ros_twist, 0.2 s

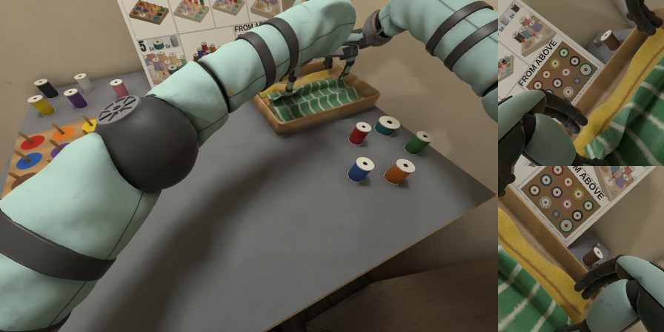R 820 -233 56, 8 3 -100, 91 40 8, 44, tips 12 11 105, 18 68 105, 3 68 105. L 753 -86 55, 11 4 -99, -96 -26 -12, 44, tips 13 -11 105, 18 -68 106, 3 -67 105. Base. Head 0 28. Camera 306 -2 314, 60 0 -80, 0 -100 0

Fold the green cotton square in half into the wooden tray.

right_twist: {linear: {x: 0.003, y: 0.006, z: -0.066}, angular: {x: -0.03, y: 0.14, z: 0.00}}
right_gripper: {position: 0.044}
right_thumb: {thumb_x: 0.000, thumb_y: 0.000, thumb_z: 0.000}
right_index: {index_x: 0.000, index_y: 0.000, index_z: 0.000}
right_middle: {middle_x: 0.000, middle_y: 0.000, middle_z: 0.000}
left_twist: {linear: {x: 0.004, y: -0.005, z: -0.064}, angular: {x: -0.01, y: 0.09, z: -0.01}}
left_gripper: {position: 0.044}
left_thumb: {thumb_x: 0.000, thumb_y: 0.000, thumb_z: 0.000}
left_index: {index_x: 0.000, index_y: 0.000, index_z: 0.000}
left_middle: {middle_x: 0.000, middle_y: 0.000, middle_z: 0.000}
cmd_vel: {linear: {x: 0.000, y: 0.000}, angular: {z: 0.00}}
head: {pan: 0.00, tilt: 0.00}
